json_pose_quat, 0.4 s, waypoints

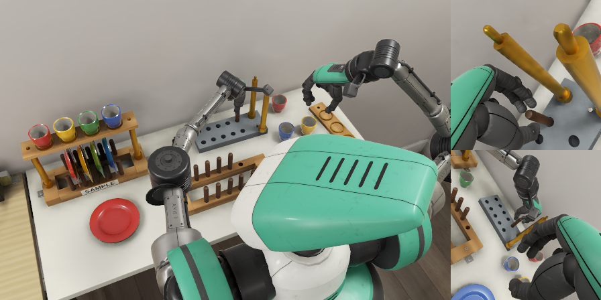R 379 -239 1164, 0 0 -100, 88 48 0, 36, tips 15 22 124, 24 72 125, 7 72 125, -10 40 66, -22 39 59. L 639 -140 934, -1 0 -100, -87 50 1, 19, tips 15 -30 124, 24 -63 125, 7 -65 125, -10 -40 66, -21 -40 59. Base. Camera -208 277 1946, 55 -25 -80, -39 -92 2
{"right": {"position": [0.379, -0.239, 1.164], "rotation": [0.002, 0.510, 0.860, 0.001], "gripper": 0.036, "thumb": [0.015, 0.022, 0.124], "index": [0.024, 0.072, 0.125], "middle": [0.007, 0.072, 0.125], "ring": [-0.010, 0.040, 0.066], "little": [-0.022, 0.039, 0.059]}, "left": {"position": [0.639, -0.140, 0.934], "rotation": [0.004, 0.502, -0.865, -0.002], "gripper": 0.019, "thumb": [0.015, -0.030, 0.124], "index": [0.024, -0.063, 0.125], "middle": [0.007, -0.065, 0.125], "ring": [-0.010, -0.040, 0.066], "little": [-0.021, -0.040, 0.059]}, "base": [0.000, 0.000, 0.000]}

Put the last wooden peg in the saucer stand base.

{"right": {"thumb": [0.015, 0.021, 0.124], "middle": [0.007, 0.073, 0.125]}, "left": {"position": [0.640, -0.140, 0.924], "rotation": [0.003, 0.506, -0.862, -0.004], "gripper": 0.005, "thumb": [0.015, -0.038, 0.125], "index": [0.024, -0.055, 0.125], "middle": [0.007, -0.059, 0.125], "ring": [-0.010, -0.040, 0.065], "little": [-0.022, -0.040, 0.059]}}
